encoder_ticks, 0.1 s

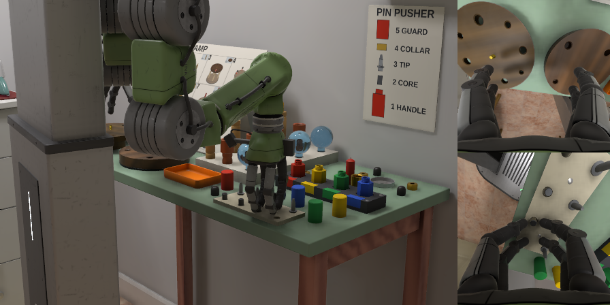R joints -25 -39 26 118 132 131 121, 255 -115 27, 0 0 -100, 80 60 0, 18, tips 18 -17 146, 18 17 146, -18 17 146, -18 -17 147. L joints 69 -35 67 81 59 -147 100, 195 494 110, 0 0 -100, 34 -94 0, 126, tips 18 74 147, 18 -74 147, -18 -74 147, -18 74 147. Torso joints 755. Base. Camera -422 -1125 448, 49 84 -25, 86 -50 0
1759,1599,2343,3385,3553,3538,3421,18,18,-17,146,18,17,146,-18,17,146,-18,-17,147,2830,1646,2807,2968,2720,379,3190,126,18,74,147,18,-74,147,-18,-74,147,-18,74,147,755,0,0,2048

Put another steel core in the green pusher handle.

1762,1599,2338,3385,3560,3531,3423,19,18,-17,146,18,18,146,-18,17,147,-18,-17,147,2830,1645,2807,2968,2720,379,3190,126,18,74,147,18,-74,147,-18,-74,147,-18,74,147,755,0,0,2048
